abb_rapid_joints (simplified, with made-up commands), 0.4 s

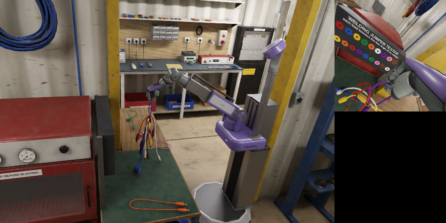R joints -8 121 181 -14 -79 17, 747 67 483, 13 -3 -99, 97 -19 13, 0, tips 15 40 122, 22 52 120, 8 49 124, -8 29 64, -17 31 57. Torso joints 703. Base. Camera 1098 1494 1157, -28 -85 -45, -96 28 8
MoveAbsJ [-8.0,121.5,181.0,-13.8,-78.8,16.7], v10, fine, tool0;
g_MoveTo 0.0;
Set_thumb [14.8,40.1,122.1];
Set_index [22.3,51.5,120.2];
Set_middle [7.6,49.2,123.7];
Set_ring [-7.8,28.9,64.1];
Set_little [-17.0,31.1,56.6];
Set_torso [703.0];
Set_base [0.0,0.0,0.0];

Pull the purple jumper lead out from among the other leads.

MoveAbsJ [-8.2,124.8,206.0,-14.2,-80.0,16.3], v300, fine, tool0;
Set_thumb [17.7,61.9,112.2];
Set_index [21.2,42.9,116.8];
Set_middle [4.7,37.1,117.0];
Set_ring [-8.2,29.4,63.1];
Set_little [-16.5,31.2,57.4];
